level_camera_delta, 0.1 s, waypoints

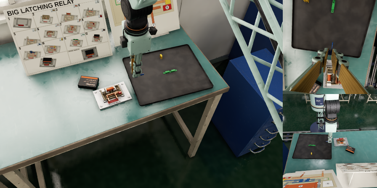R -7 889 779, -1 100 1, 32 1 -95, 13. Camera 975, 2 81 59, 100 -2 0

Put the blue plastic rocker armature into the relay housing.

R398504430499492500497
